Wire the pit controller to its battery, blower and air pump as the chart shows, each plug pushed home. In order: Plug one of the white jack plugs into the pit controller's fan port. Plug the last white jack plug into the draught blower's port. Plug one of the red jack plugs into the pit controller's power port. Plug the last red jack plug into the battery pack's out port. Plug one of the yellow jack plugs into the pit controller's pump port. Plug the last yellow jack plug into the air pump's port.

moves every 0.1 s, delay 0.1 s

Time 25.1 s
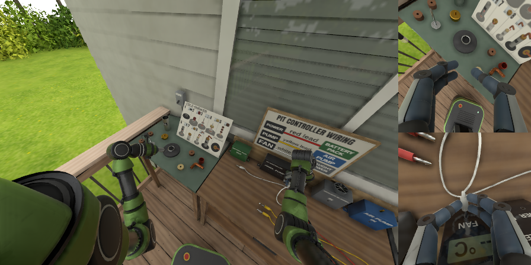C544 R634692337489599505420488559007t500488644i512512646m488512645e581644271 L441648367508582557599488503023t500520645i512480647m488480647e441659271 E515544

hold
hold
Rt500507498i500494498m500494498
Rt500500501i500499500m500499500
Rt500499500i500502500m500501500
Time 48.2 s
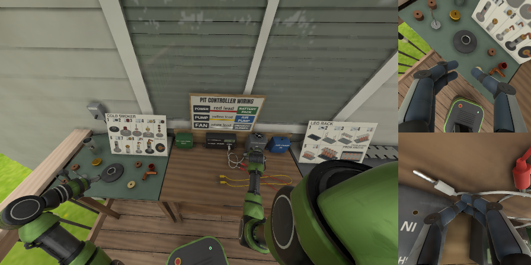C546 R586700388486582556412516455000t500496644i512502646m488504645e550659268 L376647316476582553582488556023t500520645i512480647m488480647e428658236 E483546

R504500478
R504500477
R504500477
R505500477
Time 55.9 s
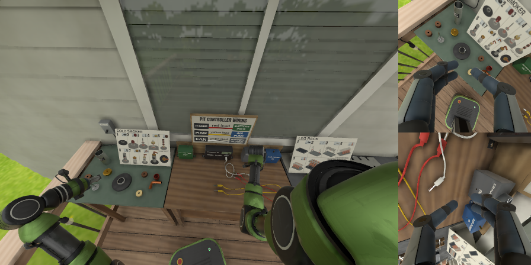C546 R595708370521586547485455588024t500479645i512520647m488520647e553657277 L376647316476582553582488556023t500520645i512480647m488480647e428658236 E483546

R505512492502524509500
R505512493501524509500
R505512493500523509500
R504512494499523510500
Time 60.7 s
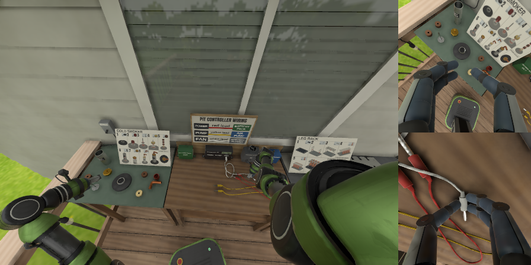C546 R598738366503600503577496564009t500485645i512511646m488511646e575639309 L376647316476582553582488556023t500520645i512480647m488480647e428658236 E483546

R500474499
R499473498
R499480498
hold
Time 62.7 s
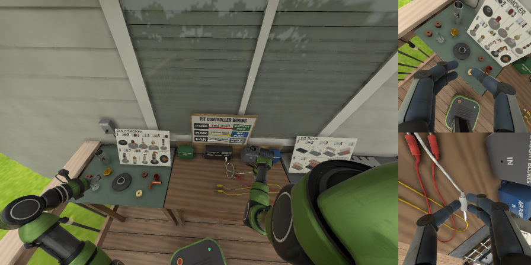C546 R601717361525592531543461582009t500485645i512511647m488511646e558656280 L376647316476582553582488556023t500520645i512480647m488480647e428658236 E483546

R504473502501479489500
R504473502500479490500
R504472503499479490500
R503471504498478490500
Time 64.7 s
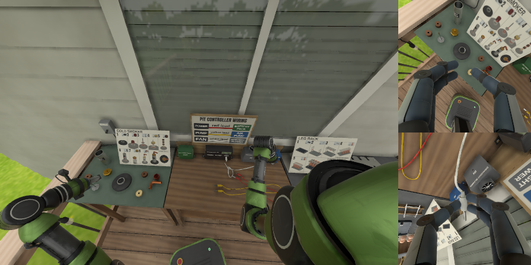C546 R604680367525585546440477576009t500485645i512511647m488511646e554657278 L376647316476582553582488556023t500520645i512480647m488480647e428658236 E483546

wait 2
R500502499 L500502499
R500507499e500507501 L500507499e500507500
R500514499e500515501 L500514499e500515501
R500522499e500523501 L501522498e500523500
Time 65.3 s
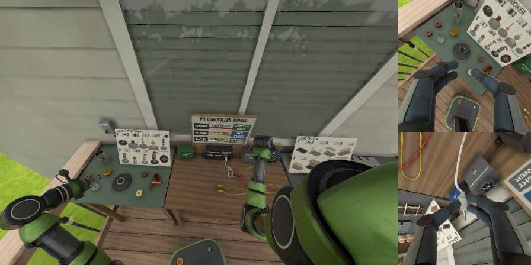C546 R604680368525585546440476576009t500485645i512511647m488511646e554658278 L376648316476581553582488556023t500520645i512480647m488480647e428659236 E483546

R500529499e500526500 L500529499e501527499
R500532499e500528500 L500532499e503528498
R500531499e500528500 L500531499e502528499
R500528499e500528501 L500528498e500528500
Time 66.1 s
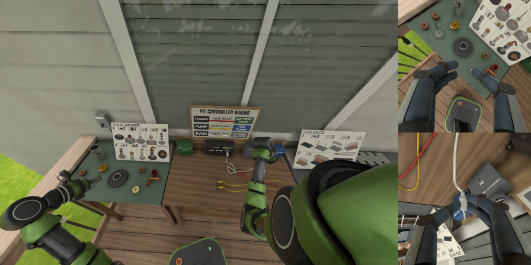C546 R604682368525585546440477576009t500485645i512511647m488511646e554658278 L376649316476581553582488556023t500520645i512480647m488480647e429659235 E483546

R500526499e500528501 L500526499e499528501
R500527499e500528501 L500527499e500528500
R500527499e500527501 L500527499e500528500
R500527499e500527501 L501527499e500527500
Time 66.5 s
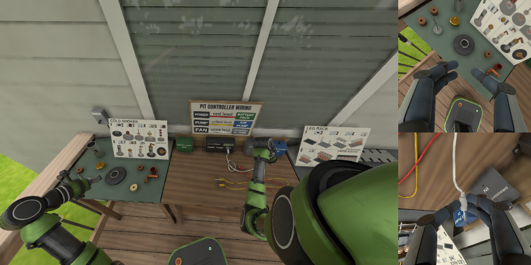C546 R604682368525585546440477576009t500485645i512511647m488511646e554657278 L376649316476581553582488556023t500520645i512480647m488480647e429658235 E483546

R500523499e501527502 L501523499e498527502
R500517499e501524503 L500517499e496524503
R501509499 L500509499
hold
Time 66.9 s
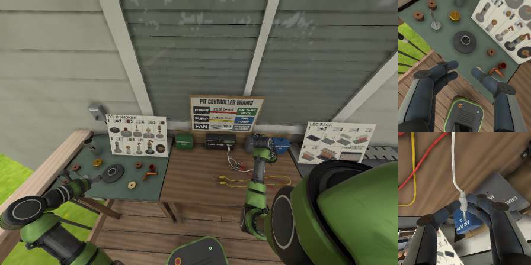C546 R604681368525585546440477576009t500485645i512511646m488511646e554657278 L376648316476582553582488556023t500520645i512480647m488480647e428658236 E483546

L500501498
R500500498
hold
hold
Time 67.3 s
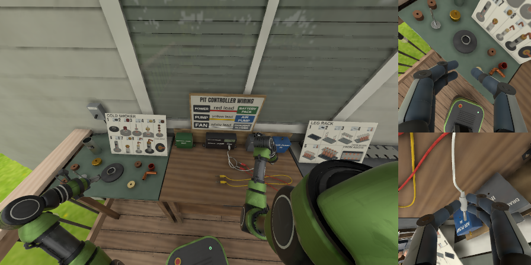C546 R604680368525585546440477576009t500485645i512511646m488511646e554657278 L376647316476581553582488556023t500520645i512480647m488480647e428658236 E483546

hold
R500499501498497499500
R500498503496494498500
R499497505493489497500
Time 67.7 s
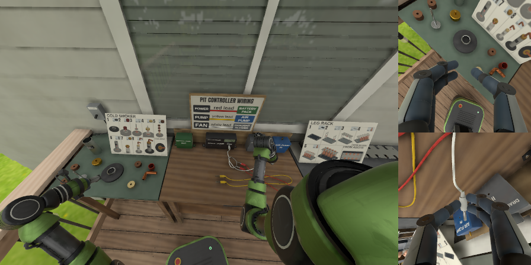C546 R604680368525586545438478575009t500485645i512511646m488511646e554657279 L376647316476582553582488556023t500520645i512480647m488480647e428658236 E483546

R499496507490486496500
R498496508488484495500
R498495509487483494500
R498496509487482494500
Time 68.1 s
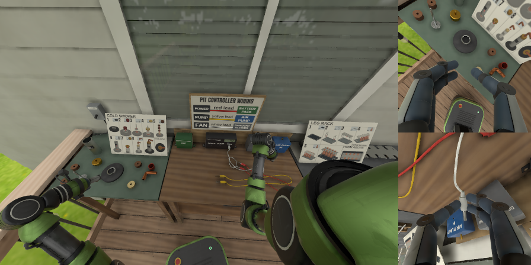C546 R604679371522590538425491565009t500485645i512511646m488511646e554655283 L376647316476582553582488556023t500520645i512480647m488480647e428658236 E483546

R498496508487482494500
R498496509487482494500
R497498509486482495500
R498500509485483495500
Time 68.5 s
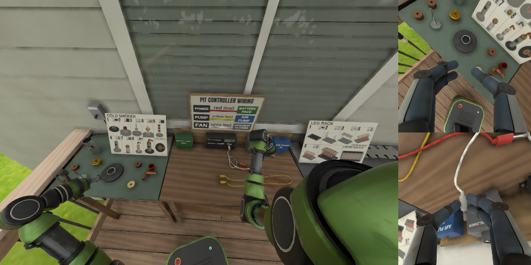C546 R603678374521594528413505549009t500485645i512511646m488511646e555654287 L376647316476582553582488556023t500520645i512480647m488480647e428658236 E483546

R497504509485484495500
R497511509484484495500
R497517509484484496500
R498523510485485496500
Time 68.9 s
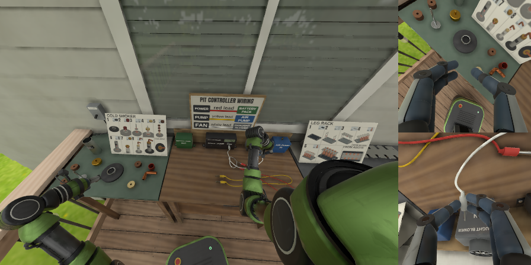C546 R602680376521596516407515533009t500485645i512511646m488511646e555653291 L376647316476582553582488556023t500520645i512480647m488480647e428658236 E483546

R498525511486486496500
R498523511488488497500
R499519511490490497500
R499513509492492498500
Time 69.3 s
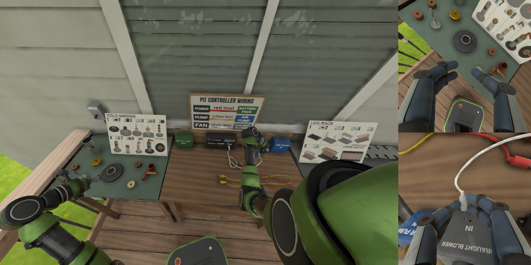C546 R602689380524597503404523513009t500485645i512511646m488511646e555650297 L376647316476582553582488556023t500520645i512480647m488480647e428658236 E483546

R500509507495494498500
R500504504497496499500
hold
hold
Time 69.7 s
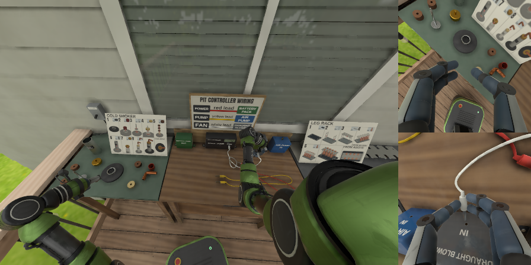C546 R602691382525597499403525507009t500485645i512511646m488511646e555649299 L376647316476582553582488556023t500520645i512480647m488480647e428658236 E483546

hold
R499500502499500500500t500507498i500494497
R499500505498501500500i500493497m500494498
R499499508t500508497
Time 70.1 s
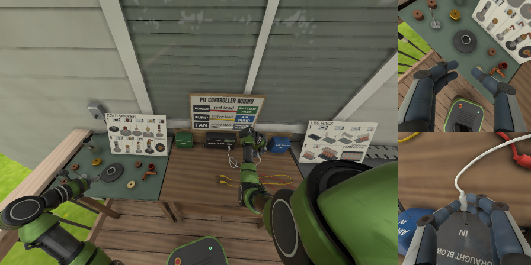C546 R602692382525597498403525506008t500485645i512511646m488511646e555649299 L376647316476582553582488556023t500520645i512480647m488480647e428658236 E483546

R500499509i500493497
R501499510
R501499509
R501499510
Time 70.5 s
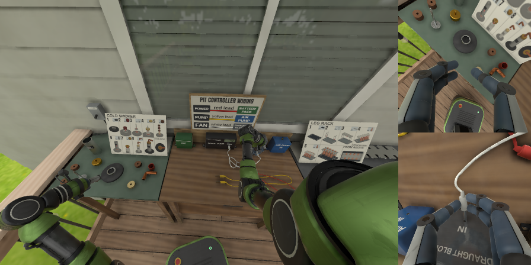C546 R602692386525597497403525507008t500485645i512510646m488511646e555646304 L376647316476582553582488556023t500520645i512480647m488480647e428658236 E483546

R500499509
R500499506
R500499503
hold
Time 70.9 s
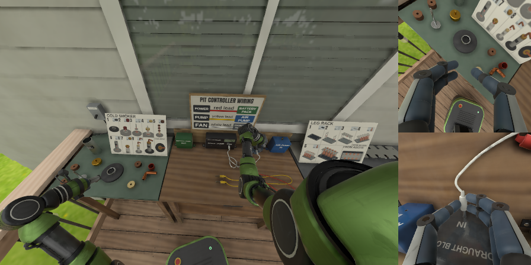C546 R602692389525597497403525507008t500485645i512511646m488510646e556645307 L376647316476581553582488556023t500520645i512480647m488480647e428658236 E483546

hold
Rt500506498i500495498m500495498
Rt500502499i500498499m500498499
Rt500499500i500501500m500501500
Rt500498500i500502500m500502500
Rt500497500i500503500m500504500
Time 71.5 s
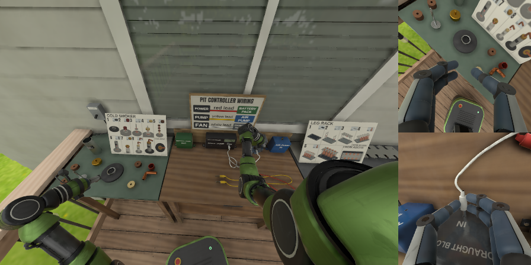C546 R602692389525597497403525507010t500484645i512511646m488511646e556645307 L376647316476582553582488556023t500520645i512480647m488480647e428658236 E483546

Rt500496500i500505500m500505500
Rt500495500i500507500m500507500
Rt500497500m500506500
Rt500499500
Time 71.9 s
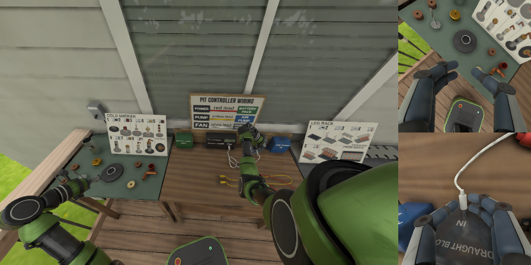C546 R602692389525597497403525507020t500479645i512517646m488517646e556645307 L376647316476582553582488556023t500520645i512480647m488480647e428658235 E483546

hold
R500499498
R501501494
R501502490t500503500i500497500m500496500
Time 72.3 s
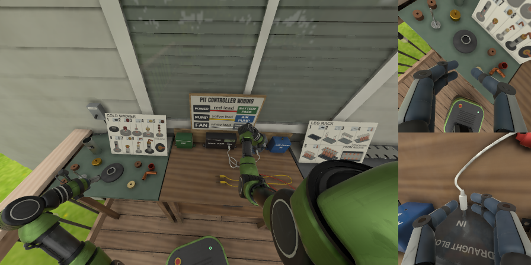C546 R602692389525597497403525507023t500479645i512519646m488520646e556645306 L376647316476582553582488556023t500520645i512480647m488480647e428658236 E483546

R501502490t500504500i500496500m500495500
hold
Rt500504500i500496500m500495500
Rt500504500i500496500m500495500
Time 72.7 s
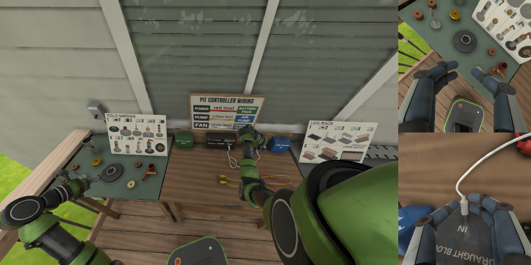C546 R602692386525597497403525507016t500483645i512516646m488515647e555646304 L376647316476582553582488556023t500520645i512480647m488480647e428658236 E483546

Ri500496500m500495500
Rt500499500i500496500m500495500
Ri500496500m500500499
Rt500499500i500496500m500500499
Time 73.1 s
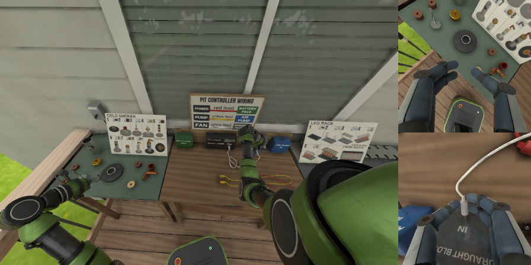C546 R602692386525597497403525507011t500484645i512512646m488512647e555646304 L376647316476582553582488556023t500520645i512480647m488480647e428658236 E483546

Ri500496500
Ri500496500
Ri500495500
Rt500506498i500497498m500496499
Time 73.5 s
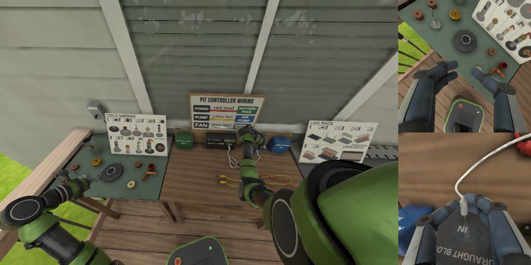C546 R602692386525597497403525507011t500483645i512508647m488512646e555646304 L376647316476582553582488556023t500520645i512480647m488480647e428658236 E483546

Rt500517493i500489494m500488495
Rt500526486i500482490m500481491
R500499503t500527485i500479489m500479490
R501499507
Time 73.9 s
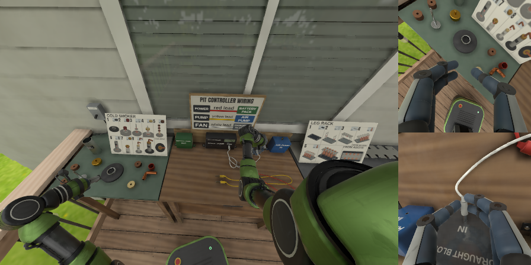C546 R602692386525597497403525507005t500487644i512507646m488511646e555646304 L376647316476582553582488556023t500520645i512480647m488480647e428658236 E483546

R501498511
R501499512
R500498509
hold
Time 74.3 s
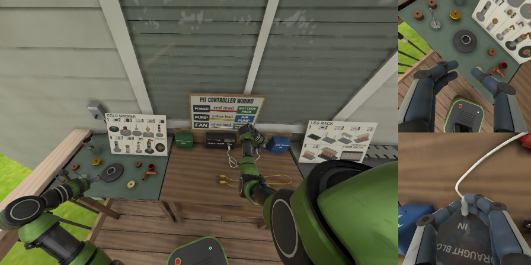C546 R603692389525597496403525507005t500487643i512508646m488511646e556644308 L376647316476581553582488556023t500520645i512480647m488480647e428658236 E483546

hold
R500499505
hold
hold
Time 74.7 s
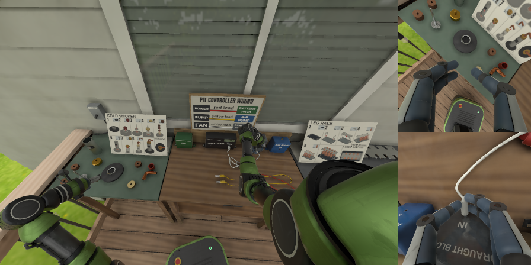C546 R603692390525597496403525507005t500487643i512508646m488511646e556644308 L376647316476581553582488556023t500520645i512480647m488480647e428658236 E483546

hold
R500499506
R500499509
R500499512
R500499513
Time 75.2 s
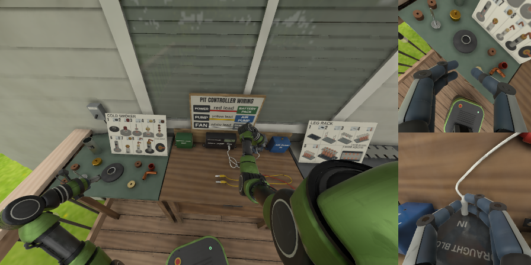C546 R603692391525597496403525507005t500487643i512508646m488511646e556644309 L376647317476581553582488556023t500520645i512480647m488480647e428658236 E483546

R500499511
hold
R500499507501499501500
hold
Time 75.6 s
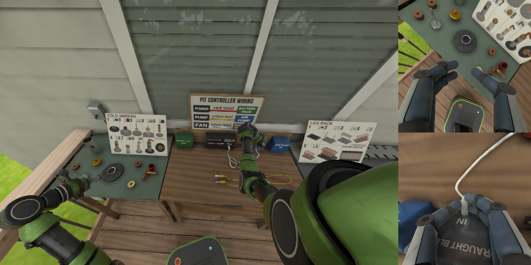C546 R603692392525597496403525507005t500487643i512508646m488511646e557642312 L376647317476581553582488556023t500520645i512480647m488480647e428658237 E483546

hold
hold
R500499502
R499499498t500524487
R499499498t500517492i500486493m500486493
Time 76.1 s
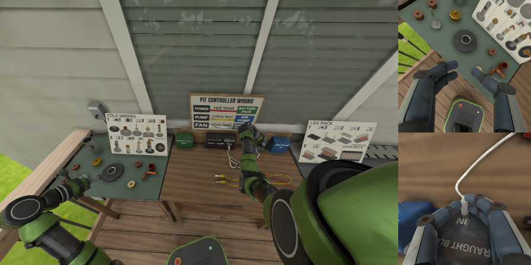C546 R603692392524597496403525506005t500487643i512508646m488511646e556643311 L376647317476581553582488556023t500520645i512480647m488480647e428658237 E483546

Rt500504499i500501498m500499498
R499499499500500500500t500494501i500511500m500508500
Rt500492502i500513501m500509501
Rt500492502i500512501m500509501
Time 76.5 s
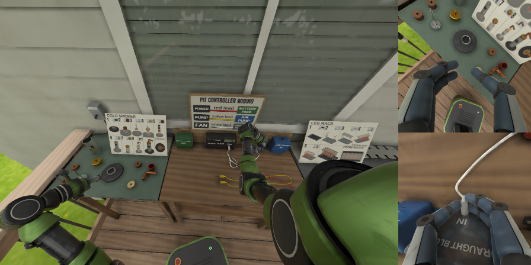C546 R603692391524597497403525506012t500484644i512513646m488514646e556643309 L376647316476582553582488556023t500520645i512480647m488480647e428658236 E483546

Ri500505501m500504501
Rt500499500i500501500
hold
Rt500501500
hold
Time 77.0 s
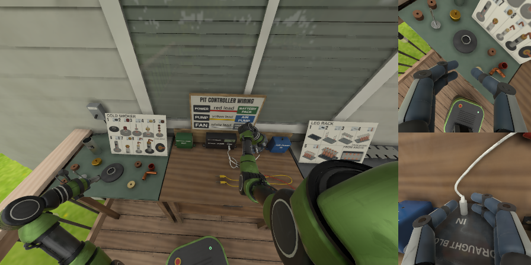C546 R603692391524597496403525506024t500479645i512520647m488520647e556643309 L376647316476582553582488556023t500520645i512480647m488480647e428658236 E483546

hold
R497490494
R495481489500499500500
R492474484501496500500
R491472481502492501500
